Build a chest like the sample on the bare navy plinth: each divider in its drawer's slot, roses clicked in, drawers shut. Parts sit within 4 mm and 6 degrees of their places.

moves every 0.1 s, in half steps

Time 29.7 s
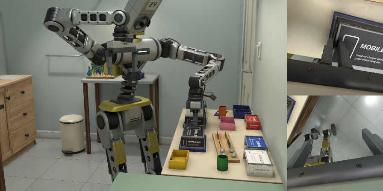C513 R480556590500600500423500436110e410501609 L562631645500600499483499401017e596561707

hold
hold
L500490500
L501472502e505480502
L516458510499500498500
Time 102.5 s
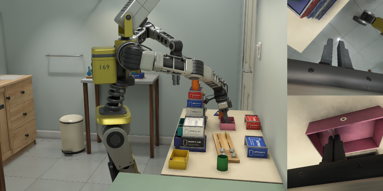C513 R610641684524597496518500598001e558559632 L544594722500600500407500464011e504518778

R500500500500500500515
hold
hold
hold
R500492500
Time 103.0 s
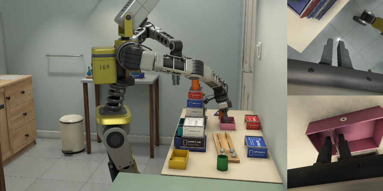C513 R610641684524597496518500598016e558559632 L544594722500600500407500464011e504518778

R500472500
R501456493500504500500
R500454479501514502500
R505460461502524504500
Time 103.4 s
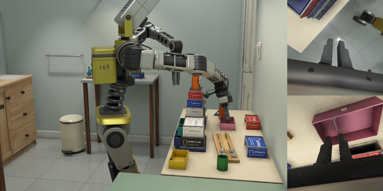C513 R610632681523597495525499597016e560554628 L544594722500600500407500464011e504518778

R507470440501530506500
R508480426501534506500
R508486421503538505500e514480441
R508490421503538505500e511478447
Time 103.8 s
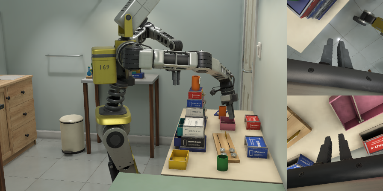C513 R612628665518598491549499587016e564549616 L544594722500600500407500464011e504518778

R508490426503538505500e506484447
R508492428503538505500
R508494428503538505500
R508492430505538504500
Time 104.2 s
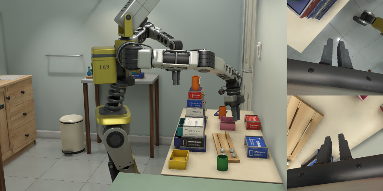C513 R613626649511599489572500569016e565546604 L544594722500600500407500464011e504518778

R508492433505536504500
R508490433505536504500
R508492433505538504500e495492455
R508492433505538504500e495490460
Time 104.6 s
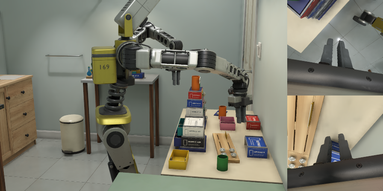C513 R615624634505599491589500546016e564545593 L544594722500600500407500464011e504518778

R509490432506538503500
R511488431505538502500
R511488431505538502500
R510488429505536502500
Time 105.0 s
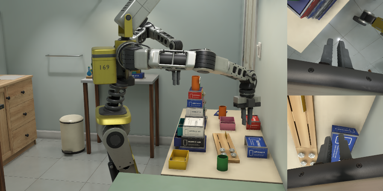C513 R617622619501600494598500519016e561544583 L544594722500600500407500464011e504518778

R511488426505536502500
R513488425505536502500e485494463
R514490427504536500500e489492470
R516496435504532500500
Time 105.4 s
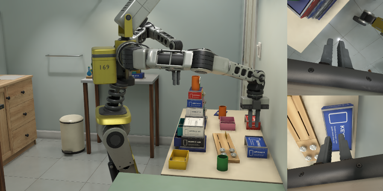C513 R620619603500600498600500491016e558543575 L544594722500600500407500464011e504518778

R512510453504524500500
R506516472502514499500
hold
R502502499500502500500
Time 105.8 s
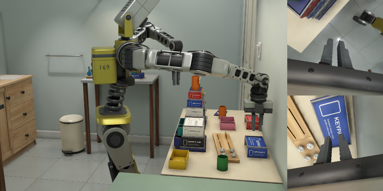C513 R621621598500600500598500482016e557545573 L544594722500600500407500464011e504518778

hold
hold
R501516511500500500540
R503530523500500500540
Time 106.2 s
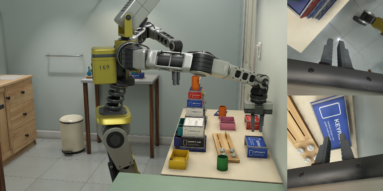C513 R621623599500600500598500482021e557546574 L544594722500600500407500464011e504518778

R506538529500500500540
R505538527499500498534
R502544521
R503548514
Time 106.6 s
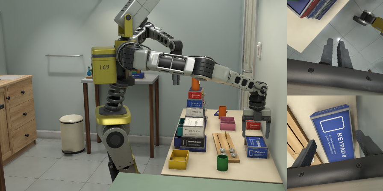C513 R622632604500600500598500482086e559551579 L544594722500600500407500464011e504518778

R504550507
R501544502
R500526500
R500508500
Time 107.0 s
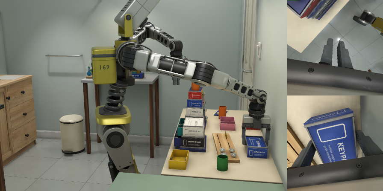C513 R622640605500600500598500482086e560557584 L544594722500600500407500464011e504518778

hold
hold
R500500500500500500491
hold
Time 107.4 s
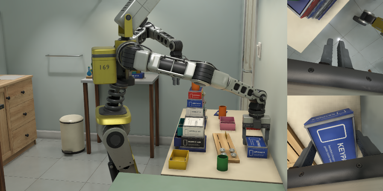C513 R622640606500600500598500482081e560557584 L544594722500600500407500464011e504518778

R500500500
hold
R500496500
R496480502
R491460505e497464477
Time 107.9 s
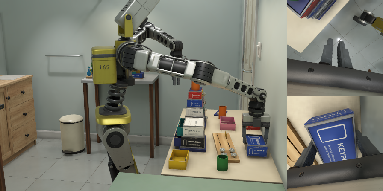C513 R622638606500600500598500482079e560556583 L544594722500600500407500464011e504518778

R469446510
R444440514
R426438509
R420436503
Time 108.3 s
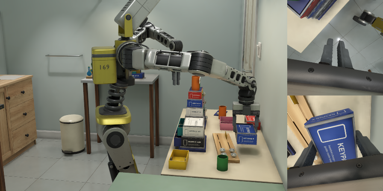C513 R612626608501600500598499482079e556545570 L544594722500600500407500464011e504518778

R419436495501500502500e459454435
R418436491
R419438488
R426442489
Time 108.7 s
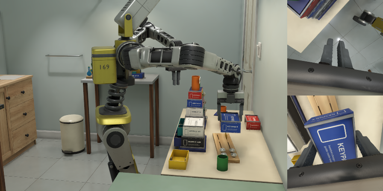C513 R592611606501600500598499482079e546536556 L544594722500600500407500464011e504518778

R440452493
R457466495
R478484498
R493496499
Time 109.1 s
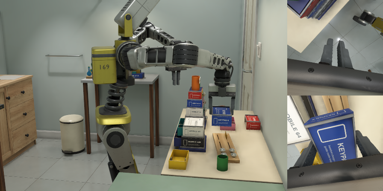C513 R584605605500600500598500482079e540534550 L544594722500600500407500464011e504518778

hold
hold
R482502518
R462504536502498499500
R447504550e505492506
